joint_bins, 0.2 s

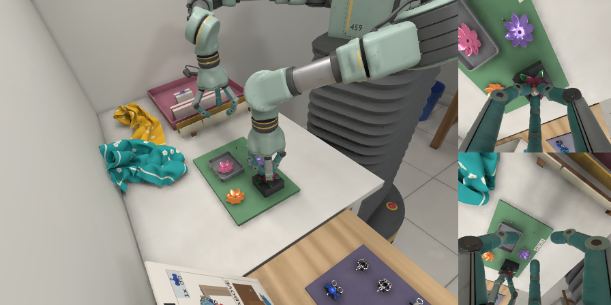R joints 100 42 -105 97 -113 97 37, 520 -234 149, 0 0 -100, -98 22 0, 57, tips 0 -36 138, 32 18 138, -31 19 138. L joints 95 4 -116 70 -99 80 -153, 560 -1 69, 0 0 -100, -98 21 0, 11, tips 0 14 146, 10 -9 146, -11 -5 146. Torso joints 359. Base. Camera 902 328 562, -43 -62 -65, -74 66 -14

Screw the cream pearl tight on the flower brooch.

128 128 128 128 128 128 128 102 128 128 128 128 128 128 128 128 128 128 128 128 128 128 128 135 22 128 132 130 132 122 130 122 127 130 128 128 128 128
